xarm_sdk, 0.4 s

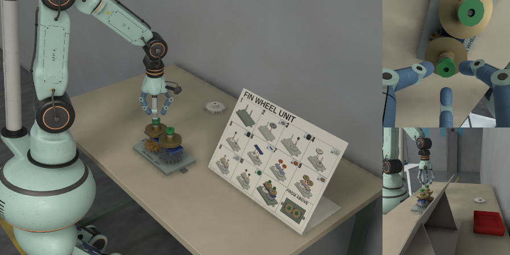R 294 -93 1010, -1 0 -100, -99 15 1, 38, tips 0 -27 146, 24 14 147, -24 14 147. Base. Camera -530 -1317 1883, 53 66 -54, 78 -62 1
arm.set_servo_cartesian([294.2, -93.5, 1010.1, 179.5, 0.2, -98.7])
arm.set_gripper_position(230)
arm.move_thumb(0.0, -26.9, 146.5)
arm.move_index(23.7, 13.6, 147.0)
arm.move_middle(-23.7, 13.6, 146.5)
base.move(0.0, 0.0, 0.0)

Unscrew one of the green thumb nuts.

arm.set_servo_cartesian([294.2, -93.4, 987.8, 179.5, 0.2, -98.7])
arm.set_gripper_position(70)
arm.move_thumb(0.0, -18.1, 146.4)
arm.move_index(15.1, 8.5, 147.0)
arm.move_middle(-16.9, 10.1, 146.5)
base.move(-0.2, 0.2, 0.0)
